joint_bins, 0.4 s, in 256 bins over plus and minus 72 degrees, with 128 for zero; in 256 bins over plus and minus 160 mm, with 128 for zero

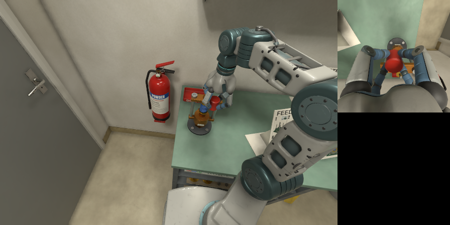R joints 36 -62 -2 103 -1 78 -18, 477 40 1084, 0 0 -100, 72 69 0, 35, tips 0 -26 156, 27 0 157, 0 28 157, -27 0 156. Torso joints 593. Base. Camera 15 173 1560, 63 8 -78, 13 -99 0

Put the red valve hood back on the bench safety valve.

116 145 141 94 126 149 124 32 128 128 128 128 128 128 128 128 128 128 128 128 128 128 128 128
